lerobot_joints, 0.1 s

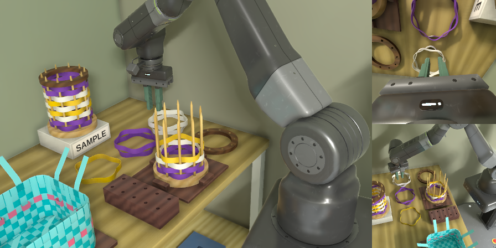R joints 20 49 72 0 58 67, 578 -259 83, 0 0 -100, 100 6 0, 20. Torso joints 462. Camera -23 680 613, 41 -78 -47, -89 -45 -4
{"j1.pos": 20.1, "j2.pos": 49.5, "j3.pos": 72.2, "j4.pos": 0.1, "j5.pos": 58.4, "j6.pos": 66.7, "grip.pos": 18, "t1.pos": 461.7}

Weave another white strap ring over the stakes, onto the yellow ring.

{"j1.pos": 20.7, "j2.pos": 54.1, "j3.pos": 67.0, "j4.pos": 0.0, "j5.pos": 58.6, "j6.pos": 66.1, "grip.pos": 18, "t1.pos": 461.8}
